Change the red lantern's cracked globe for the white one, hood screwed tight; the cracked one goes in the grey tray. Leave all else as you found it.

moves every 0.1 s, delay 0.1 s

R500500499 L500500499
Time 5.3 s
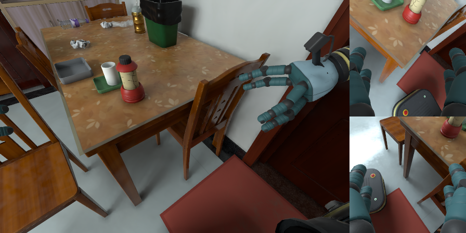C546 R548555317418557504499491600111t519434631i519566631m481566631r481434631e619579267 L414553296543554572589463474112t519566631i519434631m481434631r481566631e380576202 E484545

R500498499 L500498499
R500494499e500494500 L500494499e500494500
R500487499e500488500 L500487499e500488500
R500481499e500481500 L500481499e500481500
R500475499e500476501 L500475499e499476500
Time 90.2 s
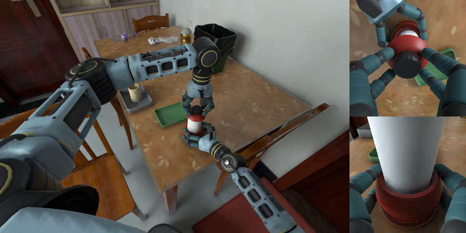C548 R523637351448524582584500554066t519460631i519543631m481551631r481451631e578613235 L522605351500600500401500490037t519527631i519473631m481473631r481527631e450558327 E526548

Ri507452485m512445486r511555484 L500500499500431500500e501501500
Ri507452485m512445486r511555484 L500500499500431500500
Ri507452485m512444486r511555484 L500499499500431500500
Ri507452485m512445486r511555484 L500499499500430500500
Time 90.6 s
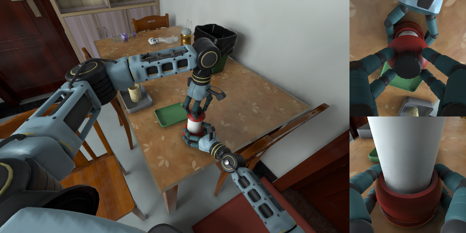C548 R523637351448524582584500554066t519460631i519543631m481551631r481451631e578613235 L522605351500600500432500427037t519527631i519473631m481473631r481527631e450558327 E526548

Ri507452485m512445486r511555484 L500499499500430500500e501501500
Ri507452485m512445486r511555484 L500500499500431500500
Ri507452485m512445486r511555484 L500500499500431500500
Ri507452485m512445486r511555484 L500500500500431500500e501501500
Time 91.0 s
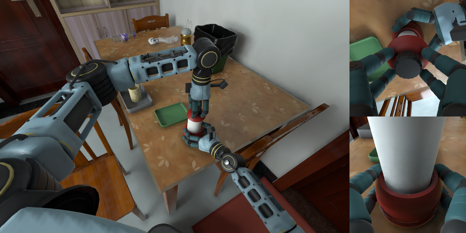C548 R523637351448524582584500554066t519460631i519543631m481551631r481451631e578613235 L522605351500600500519500402037t519527631i519473631m481473631r481527631e450559327 E526548

Ri507452485m512445486r511555484 L500500499500430500500
Ri507452485m512445486r511555484 L500500499499431500500
Ri507452485m512445486r511555484 L500499499500431500500
Ri507452485m512445486r511555484 L500500499500435500500t500494500i500505500m500506500r500494500e502502500
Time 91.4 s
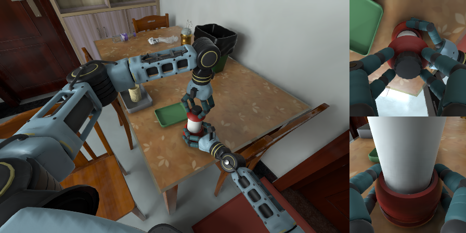C548 R523637351448524582584500554066t519460631i519543631m481551631r481451631e578613235 L522605351500600500585499447037t519527631i519473631m481473631r481527631e450559327 E526548

Ri507452485m512445486r511555484 L500499499500453500500t500496499i500504499m500505499r500495499
Ri507452485m512444486r511555484 Lt500487496i500520494m500521493r500479493
Ri507452485m512444486r511555484 Lt500490497i500516496m500517495r500483495
Ri507452485m512444486r511555484 Lt500493499i500511498m500512497r500488497
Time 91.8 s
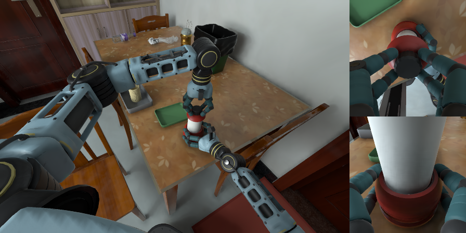C548 R523637351448524582584500554066t519460631i519543631m481551631r481451631e578613235 L522605351501600500600499496025t519521630i519479630m481479630r481521630e450560327 E526548

Ri507452485m512444486r511555484 L500501500t500497500i500505499m500506499r500494499
Ri507452485m512444486r511555484
Ri507452485m512444486r511555484 L500502500500500500500i500505498m500507498r500492498
Ri507452485m512444486r511555484 Lt500498499i500507498m500508497r500491497
Ri507452485m512444486r511555484 Lt500497499i500508498m500510497r500490497
Ri507452485m512444486r511555484 L500502500500504500500t500496499i500509497m500511497r500488497
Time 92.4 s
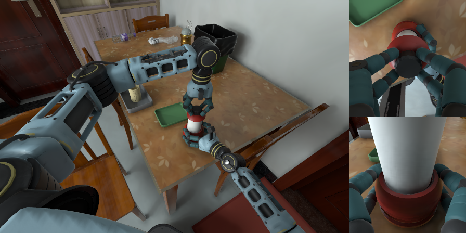C548 R523637351448524582584500554066t519460631i519543631m481551631r481451631e578612235 L522604351501600500600499496022t519519630i519480630m481480630r481521631e450560327 E526548

Ri507452485m512444486r511555484 L500502500500523500500t500495499i500511497m500512496r500487496
Ri507452485m512444486r511555484 L500502500500546500500t499494498i500512496m500514495r500486495
Ri507452485m512444486r511555484 L500502500501563500500t499493498i500513496m500515495r500484495
Ri507452485m512444486r511555484 L500502499501569500500i500515495m500516494r500483494e499498500
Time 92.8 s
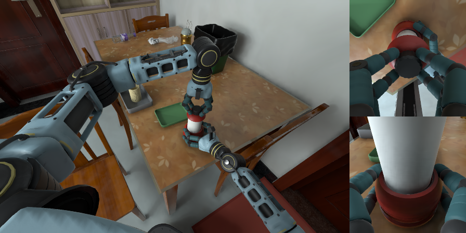C548 R523637351448524582584500554066t519460631i519543631m481551631r481451631e578613235 L522604351500600499594499466022t519519630i519481630m481480630r481521631e450560327 E526548

Ri507452485m512444486r511555484 L500502499501570500500t500492497i500516494m500517493r500482493
Ri507452485m512445486r511555484 L500502499500570500500t500491497i500517494m500519493r500481493
Ri507452485m512445486r511555484 L500502499500571500500t500494498i500512496m500514495r500485495e499497500
Ri507452485m512445486r511555484 L500502499500571500500t500496499i500508497m500508498r500491497
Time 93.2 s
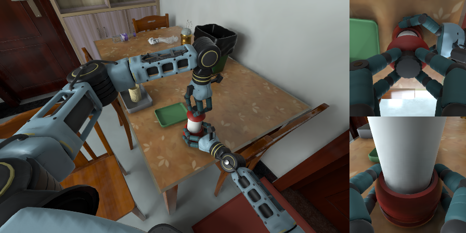C548 R523637351448524582584500554066t519460631i519543631m481551631r481451631e578613235 L522604351500600500539500408018t519518629i519484629m481483629r481518630e450559327 E526548

Ri507452485m512445486r511555484 L499502499500571500500t499495498i500510496m500509497r500489496
Ri507452485m512445486r511555484 L499502500500570500500t499494498i500511496m500511496r500488496
Ri507452485m512445486r511555484 L499502500500570500500t499493498i500513495m500512496r500487496e499497500
Ri507452485m512445486r511555484 L499502500500570499500t500492497i500514494m500513495r500486495
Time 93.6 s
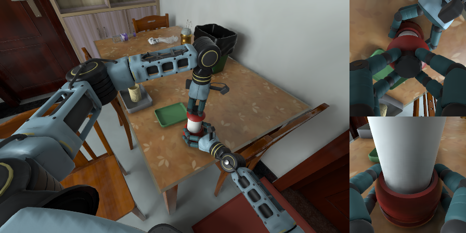C548 R522637351448524582584500554066t519460631i519543631m481551631r481451631e578613235 L522604351500600500458500409018t519518629i519483629m481483629r481518629e450558328 E526548

Ri507452485m512445486r511555484 L499502500500571500500t500491497i500515494m500515494r500484494
Ri507452485m512444486r511555484 L499502500500571500500i500516493m500516494r500483494
Ri507452485m512444486r511555484 L499502500500571500500t499490496i500518492m500517493r500482493
Ri507452485m512445486r511555484 L499502500500570500500t499490496i500519492m500518492r500481492e500498500
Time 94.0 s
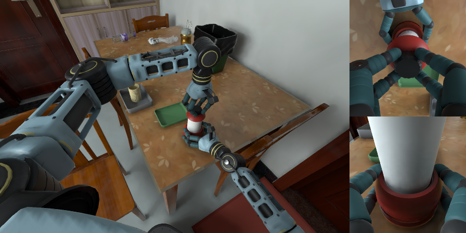C548 R522637351448524582584500554066t519460631i519543631m481551631r481451631e578613235 L522604351500600500405500470017t519517629i519483629m481483629r481517629e450557328 E526548

Ri507452485m512445486r511555484 L499502500500570500500t499489496i500520491m500520492r500480492
Ri507452485m512444486r511555484 L499502500500570500500t499488495i500521490m500521491r500479491
Ri507452485m512444486r511555484 L499501500500570500500i500522489m500522490r500478490
Ri507452485m512444486r511555484 L499501500500570500500t500487494i500523488m500523489r500477489
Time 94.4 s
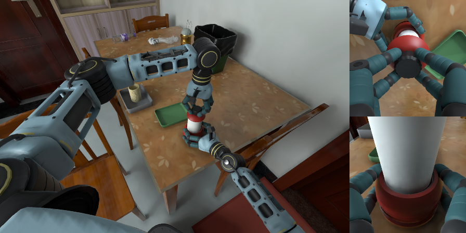C548 R523637351448524582584500554066t519460631i519543631m481551631r481451631e578613235 L522605351500600500413500549017t519517629i519484629m481483629r481517629e450557328 E526548

Ri507452485m512445486r511555484 L500501500500571500500t500486494i500524488m500524488r500476489e500497500
Ri507452485m512445486r511555484 L500501500501571500500i500525487m500525488r500475488
Ri507452485m512444486r511555484 L500501500501570500500t499485494i500526486m500526487r500474487
Ri507452485m512444486r511555484 L500501500501570500500t499485493i500527485m500527486r500473486
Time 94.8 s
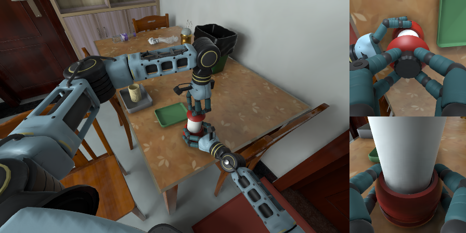C548 R523637351448524582584500554066t519460631i519543631m481551631r481451631e578613235 L522604351501600500478500598016t520516629i519484629m481483629r481517629e450556328 E526548

Ri507452485m512444486r511555484 L499501500500570500500t499484493i500528485m500528485r500472486
Ri507452485m512444486r511555484 L500501500501570500500m500530484r500470484e500498500
Ri507452485m512444486r511555484 L500501500501570500500t499483492i500529484m500531483r500469483
Ri507452485m512444486r511555484 L500501500501566500500
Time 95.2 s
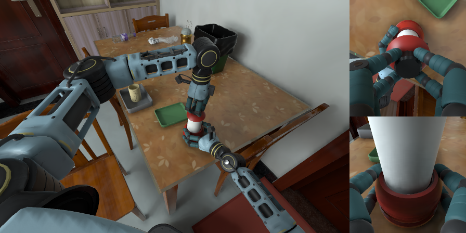C548 R523637351448524582584500554066t519460631i519543631m481551631r481451631e578613235 L522604351501600499557500582015t520516628i519484629m481484629r481517629e449556328 E526548

Ri507452485m512444486r511555484 L500501500501547500500t499489495i500521490m500522489r500477489
Ri507452485m512444486r511555484 L500501500501525500500t499501500i500504498m500505498r500495498
Ri507452485m512444486r511555484 Lt499510503i500491502m500491502r500508502
Ri507452485m512444486r511555484 Lt499510502i500489502m500489502r500510502
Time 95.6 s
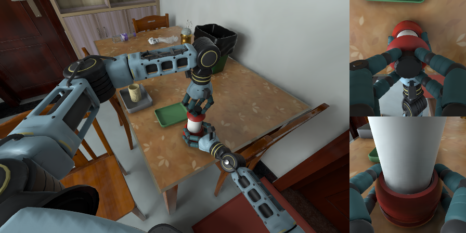C548 R523637351448524582584500554066t519460631i519543631m481551631r481451631e578613235 L522604351500600500590500543018t519518629i519483629m481483629r481518629e450556328 E526548

Ri507452485m512444486r511555484 Lt499510502i500488502m500488502r500511502
Ri507452485m512444486r511555484 Lt500505501i500493501m500489502r500507501
Ri507452485m512445486r511555484 Lt500501500i500498500r500502500
Ri507452485m512445486r511555484 L500500499500496500500t500499500m500499500r500499500
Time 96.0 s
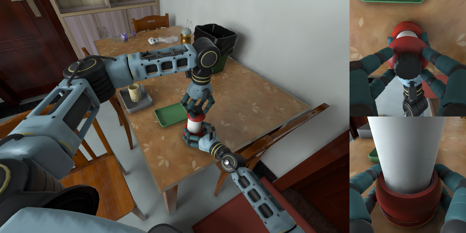C548 R523636351448524582584500554066t519460631i519543631m481551631r481451631e578613235 L522605351500600500590500543039t519528631i519472631m481472631r481528631e450556327 E526548

Ri507452485m512444486r511555484 L500500499500477500500i500501500m500502500
Ri507452485m512444486r511555484 L500500499500455500500e500498500
Ri507452485m512444486r511555484 L500499499500438500500m500502500
Ri507452485m512444486r511555484 L500499499499432500500
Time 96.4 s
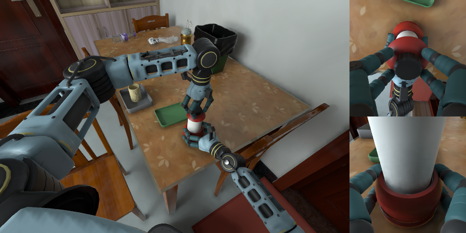C548 R523637351448524582584500554066t519460631i519543631m481551631r481451631e578613235 L522605351501600500573500569037t518527631i519473631m481472631r481527631e449556327 E526548

Ri507452485m512444486r511555484 L500500499499431500500
Ri507452485m512444486r511555484 L500500499499431500500
Ri507452485m512445486r511555484 L501499499500430500500e501500500
Ri507452485m512445486r511555484 L500499499500430500500
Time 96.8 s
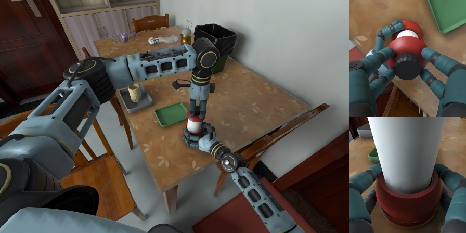C548 R523637351448524582584500554066t519460631i519543631m481551631r481451631e578613235 L522605351501600500499500600037t518527631i519473631m481473631r481527631e449557327 E526548

Ri507452485m512444486r511555484 L500500499499430501500
Ri507452485m512444486r511555484 L500500499499431500500
Ri507452485m512444486r511555484 L500500499499431500500e501500500
Ri507452485m512444486r511555484 L500500499500431500500
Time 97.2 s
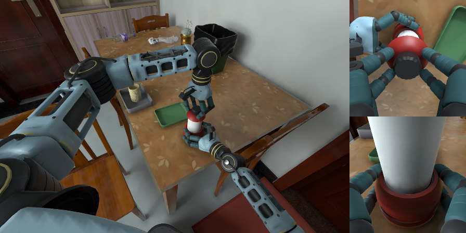C548 R523636351448524582584500554066t519460631i519543631m481551631r481451631e578613235 L522605351500600500425500567037t518527631i519473631m481473631r481527631e450557327 E526548

Ri507452485m512444486r511555484 L500499500500431500500
Ri507452485m512444486r511555484 L500499500499431500500
Ri507452485m512444486r511555484 L500500499499431500500
Ri507452485m512445486r511555484 L500500499499430500500e501501500
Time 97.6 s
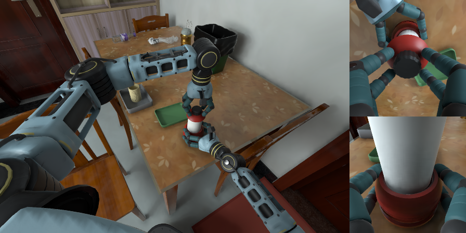C548 R523637351448524582584500554066t519460631i519543631m481551631r481451631e578613235 L522605351500600500400500491037t518527631i519473631m481473631r481527631e450558327 E526548

Ri507452485m512445486r511555484 L500500499500430500500
Ri507452485m512444486r511555484 L500499499500430500500
Ri507452485m512444486r511555484 L500499499500431500500
Ri507452485m512444486r511555484 L500500499499431500500e501501500
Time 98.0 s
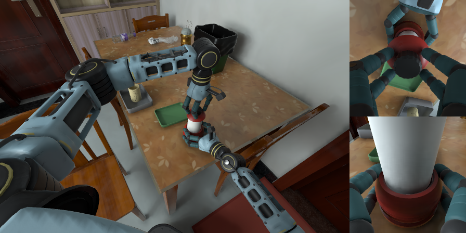C548 R523637351448524582584500554066t519460631i519543631m481551631r481451631e578613235 L522605351500600500440500420037t518527631i519473631m481473631r481527631e450558327 E526548

Ri507452485m512444486r511555484 L500500499500431500500
Ri507452485m512444486r511555484 L500500499500431500500
Ri507452485m512444486r511555484 L500499499500431500500
Ri507452485m512444486r511555484 L500499500500431500500e501501500
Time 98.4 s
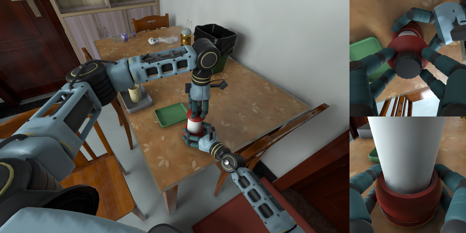C548 R523637351448524582584500554066t519460631i519543631m481551631r481451631e578613235 L522605351500600500518500402037t518527631i519473631m481473631r481527631e450559327 E526548

Ri507452485m512444486r511555484 L500500499499430500500
Ri507452485m512445486r511555484 L500500499499430500500
Ri507452485m512445486r511555484 L500500499500430500500
Ri507452485m512444486r511555484 L500500499500435501500e502500500
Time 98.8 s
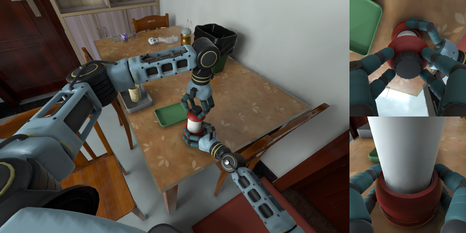C548 R523636351448524582584500554066t519460631i519543631m481551631r481451631e578613235 L522605351501600499585499447037t518527631i519473631m481473631r481527631e450559327 E526548

Ri507452485m512444486r511555484 L500499499500454501500
Ri507452485m512444486r511555484 L500499499500476500500
Ri507452485m512444486r511555484
Ri507452485m512444486r511555484 Lt500494500i500505500m500507500r500494500
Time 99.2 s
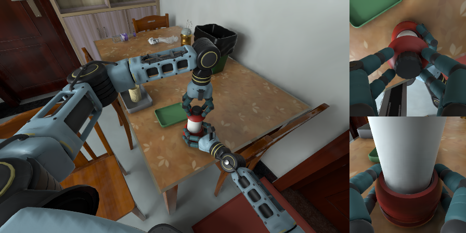C548 R523637351448524582584500554066t519460631i519543631m481551631r481451631e578613235 L522605351500600500600500495037t518527631i519473631m481473631r481527631e450560327 E526548

Ri507452485m512444486r511555484 Lt500496499i500504499m500505499r500495499
Ri507452485m512444486r511555484 Lt500486496i500520494m500521493r500479493
Ri507452485m512445486r511555484 Lt500475489i500537482m500537481r500463481
Ri507452485m512444486r511555484 Lt500475488i500536480m500538479r500462479
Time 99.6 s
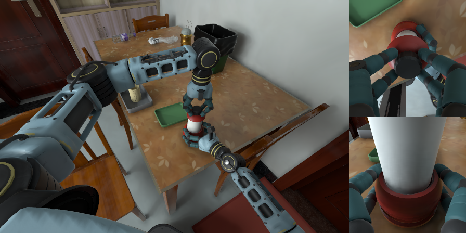C548 R523637351448524582584500554066t519460631i519543631m481551631r481451631e578613235 L522605351501600500600499495026t519521630i519480630m481479630r481521630e450560327 E526548

Ri507452485m512444486r511555484 Lt500480492i500530486m500531485r500469485
Ri507452485m512444486r511555484 L500501500r500472485
Ri507452485m512444486r511555484 Lt499483493i500527486m500527486r500471484
Ri507452485m512444486r511555484 Li500528485m500528485r500470484
Ri507452485m512444486r511555484 Lt499482492i500529484m500529484r500469483
Ri507452485m512444486r511555484 L500501500500504500500t499481491i500530483m500530483r500468481
Ri507452485m512444486r511555484 L500501500500523500500t499480491i500531482m500531482r500467480
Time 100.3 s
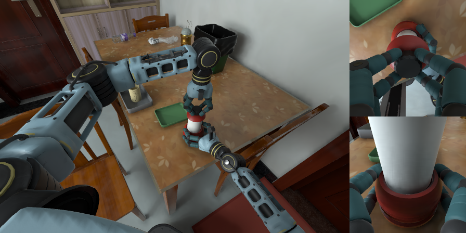C548 R523637351448524582584500554066t519460631i519543631m481551631r481451631e578613235 L522605351500600500600500495016t519516628i519484629m481485629r481516629e450560327 E526548

Ri507452485m512444486r511555484 L500501500500545500500i500532481m500531481r500466479
Ri507452485m512444486r511555484 L500501500501562500500t500479490i500533480m500532480r500465478
Ri507452485m512444486r511555484 L500501500501568500500t500478489i500534479m500533479
Ri507452485m512444486r511555484 L500501500501570500500i500535478m500534479r500464477e499497500
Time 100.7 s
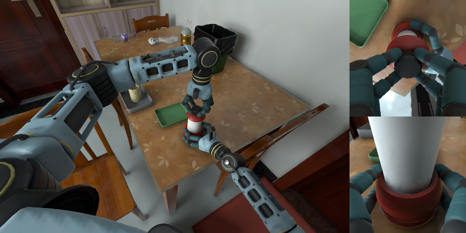C548 R523637351448524582584500554066t519460631i519543631m481551631r481451631e578613235 L522605351500600500585500447015t519516628i519484629m481485629r481516629e450560327 E526548

Ri507452485m512444486r511555484 L500501500500570500500t499478489i500536477m500535478r500463476
Ri507452485m512444486r511555484 L500501500500570500500t499477488i500537476m500535477r500462474
Ri507452485m512444486r511555484 L500501499500570500500t499476487i500537474m500536475r500461473
Ri507452485m512445486r511555484 L500501499500570499500
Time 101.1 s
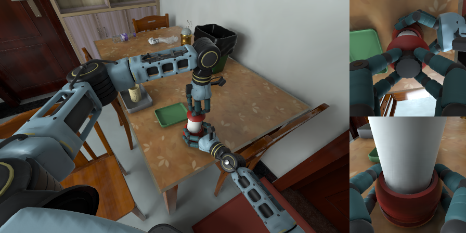C548 R523637351448524582584500554066t519460631i519543631m481551631r481451631e578612235 L522605351500600500518500402015t520516628i519485629m481485629r481516629e450559327 E526548

Ri507452485m512445486r511555484 L500501499500570499500e498497500
Ri507452485m512445486r511555484 L500501499500570499500
Ri507452485m512445486r511555484 L500501499501570500500
Ri507452485m512444486r511555484 L500501499501570500500
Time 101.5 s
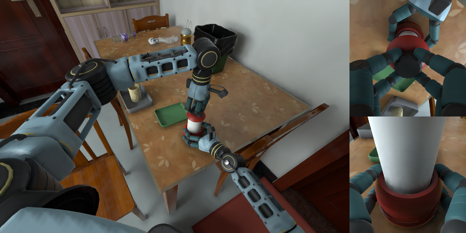C548 R523637351448524582584500554066t519460631i519543631m481551631r481451631e578613235 L522605351500600500440500420015t520516628i519484629m481485629r481516629e450558328 E526548

Ri507452485m512444486r511555484 L499501499500570500500
Ri507452485m512445486r511555484 L499501499500570500500e499498500
Ri507452485m512445486r511555484 L499501500500569500500
Ri507452485m512445486r511555484 L499501499500569500500
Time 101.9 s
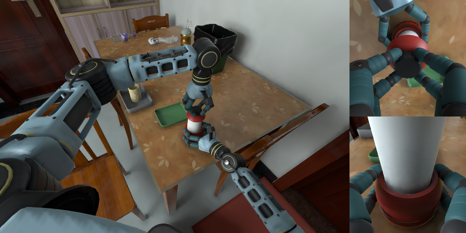C548 R522637351448524582584500554066t519460631i519543631m481551631r481451631e578613235 L522605351500600500400500491015t520515628i519484629m481485629r481516629e450558328 E526548

Ri507452485m512445486r511555484 L499501500500570500500
Ri507452485m512445486r511555484 L499501500500570500500e500498500
Ri507452485m512445486r511555484 L499501500500570500500
Ri507452485m512445486r511555484 L499501500500570500500
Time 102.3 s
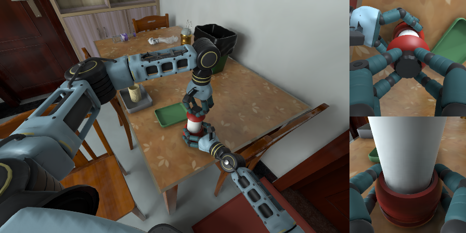C548 R522637351448524582584500554066t519460631i519543631m481551631r481451631e578613235 L522605351501600500426501567015t520515628i519484629m481485629r481516629e450557328 E526548

Ri507452485m512445486r511555484 L499501500501570500500
Ri507452485m512445486r511555484 L499501500501570500500e499498500
Ri507452485m512444486r511555484 L499501500501569500500
Ri507452485m512444486r511555484 L499501500500569500500
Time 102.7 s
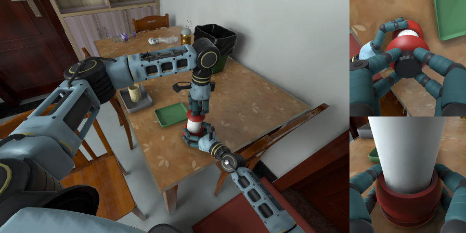C548 R522637351448524582584500554066t519460631i519543631m481551631r481451631e578612235 L522605351500600500499500600015t520515628i519484629m481485629r481516629e449557328 E526548

Ri507452485m512445486r511555484 L500501500500569500500
Ri507452485m512445486r511555484 L500501500501570500500e500498500
Ri507452485m512444486r511555484 L500501500501566500500t499482491i501530482m501529483r501468481
Ri507452485m512444486r511555484 L499501500501547500500t500494498i500511496m500511496r500488496
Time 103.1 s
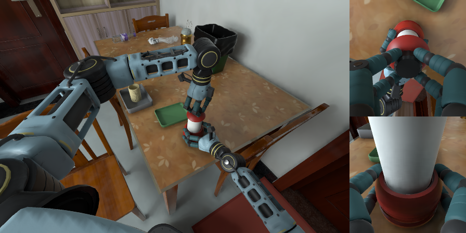C548 R523637351448524582584500554066t519460631i519543631m481551631r481451631e578613235 L522605351500600500573500569015t520515628i519484629m481485629r481516629e450556328 E526548

Rt498529495i507452485m512444486r511555484 L500501500500525500500t500501500i500499500m500499500r500501500
Ri507452485m512444486r511555484 Lt500503500i500497500m500497500r500503500
Ri507452485m512445486r511555484 Lt500504500i500496500m500496500r500504500
Ri507452484m512445485r511555484
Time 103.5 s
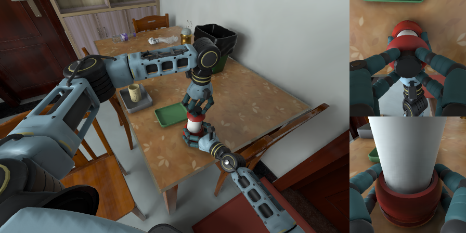C548 R523637351448524582584500554066t520460631i519543631m481551631r481451631e578613235 L522605351500600500590500543021t520518628i519481629m481483629r481519629e450556328 E526548

Ri507452484m512445485r511555484
Ri507452484m512445485r511555484 Lt500499500m500498500
Ri507452485m512445486r511555485 L499501500500496500500t500499500
Ri507452485m512445486r511555485 L499501500500477500500m500498500
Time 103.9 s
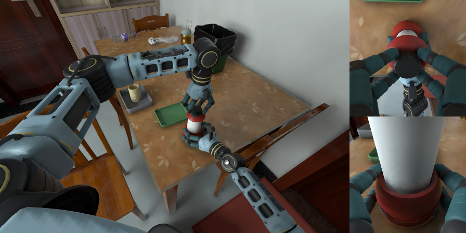C548 R523637351448524582584500554066t520460631i519543631m481550631r481450631e578613235 L522605351500600500590500543024t520520628i519480629m481481629r481521629e450556328 E526548

Ri507452485m512445486r511555485 L499501500500454500500
Ri507452485m512445486r511555484 L500501499500437500500i500498501m500498501e500501500
Ri507452485m512445486r511555484 L500501499500431500500
Ri507452485m512445486r511555484 L500501499500430500500
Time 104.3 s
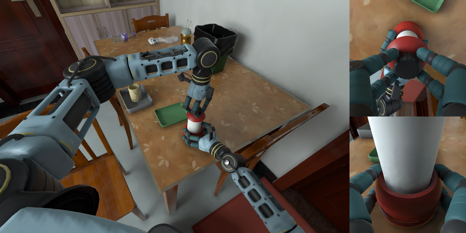C548 R523637351448524582584500554066t520460631i519543631m481550631r481450631e578613235 L522605351500600500566500575023t520520628i519480629m481479629r481521629e449556328 E526548

Ri507452485m512445486r511555484 L500501499500430500500m500500501
Ri507452485m512445486r511555484 L500501499499430500500e501501500
Ri507452485m512445486r511556484 L501501499499429500500i500498500
Ri507452485m512445486r511556484 L501501499499429500500
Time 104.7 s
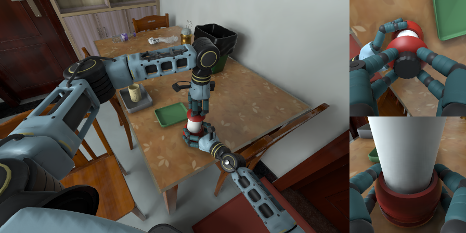C548 R523637351448524582584500554066t520460631i519543631m481550631r481451631e578613235 L522605351501600500479500598024t520520628i519479629m481479629r481521629e449557328 E526548

Ri507452485m512445486r511555484 L501501499500429501500m500501500
Ri507452485m512445486r511555484 L500501499500430501500i500501500e502501500
Ri507452485m512445486r511556484 L500501500500430501500
Ri507452485m512445486r511556484 L500501500500430500500
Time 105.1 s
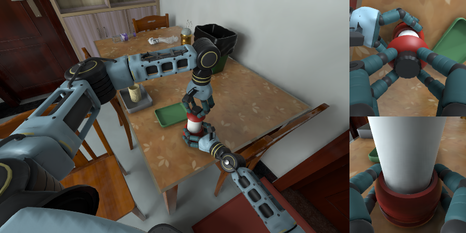C548 R523637351448524582584500554066t520460631i519543631m481550631r481450631e578612235 L522605351500600500414500551025t520520628i519478629m481480629r481521629e450557328 E526548

Ri507452485m512445486r511555484 L500501500500429500500
Ri507452485m512445486r511555484 L500501499499429500500e500500500
Ri507452485m512445486r511555484 L500501499499429500500
Ri507452485m512445486r511555484 L499501499499430500500
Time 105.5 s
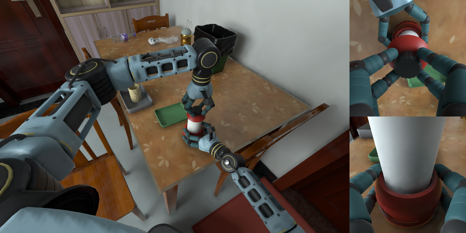C548 R523637351448524582584500554066t520460631i519543631m481550631r481450631e578612235 L522605351500600500402501481025t520520629i519479629m481480629r481521629e450558328 E526548

Ri507453485m512445486r511556484 L499502500499430500500
Ri507453485m512445486r511556484 L499502500499430500500
Ri507452485m512445486r511555484 L500502499499429500500e502503500
Ri507452485m512445486r511555484 L500502499499429501500m500499501
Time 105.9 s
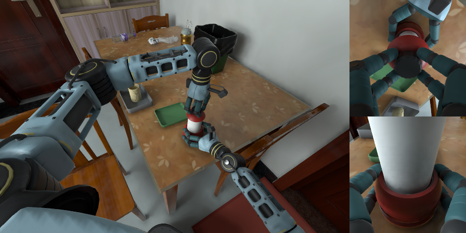C548 R523637351448524582584500554066t520460631i519543631m481550631r481450631e578613235 L522605351501600500456500410024t520520629i519479629m481481629r481521629e450558328 E526548

Ri507452485m512445486r511556484 L500502499499429501500
Ri507452485m512445486r511556484 L500502499499430500500m500498501
Ri507453485m512445486r511555484 L500502499500430500500e501502500
Ri507452485m512445486r511555484 L500502499500430500500
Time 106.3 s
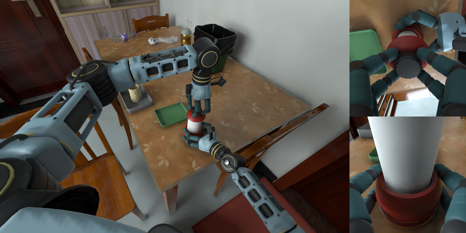C548 R523637351448524582584500554066t520460631i519543631m481550631r481450631e578612235 L522605351500600500537500407024t520520629i519479629m481480629r481522629e450559327 E526548

Ri507452485m512445486r511556484 L500502500500429500500
Ri507452485m512445486r511556484 L500502500500429500500
Ri507452485m512445486r511555484 L500502500499433500500e501501500
Ri507453485m512445486r511555484 L500502499500453500500r500499499
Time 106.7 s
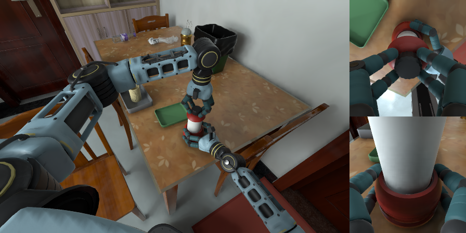C548 R523637351448524582584500554066t520460631i519543631m481550631r481450631e578612235 L522605351500600500593500465024t520520629i519479629m481480629r481522629e450560327 E526548

Ri507453485m513445486r511556484 L500502499500475499500
Ri507452485m513445486r511556484 Lm500499501r500499500
Ri507452485m513445486r511555484 Lt499500503i500501502m500500503r500498502
Ri507452485m513445486r511555484 L500502499500499500500m500500502r500494502
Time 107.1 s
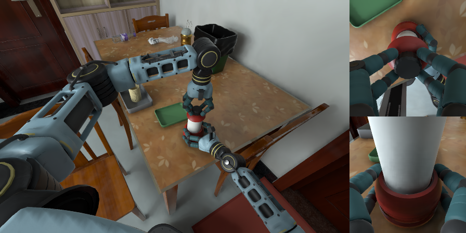C548 R523637351448524582584500554066t520460631i519543631m481550631r481450631e578612235 L522605351500600500600500495024t520520629i519479629m481480629r481521629e450559327 E526548

Ri507452485m513445486r511556484 Lt499499502i500502502m500498502r500503502
Ri507452485m513445486r511556484 Lt499495500i500503501m500496501r500504500
Ri507452485m513445486r511555484 Lt500496498i500505498m500504499r500494498
Ri507452484m513445485r511555484 Lt500494498i500508497m500507498r500489497
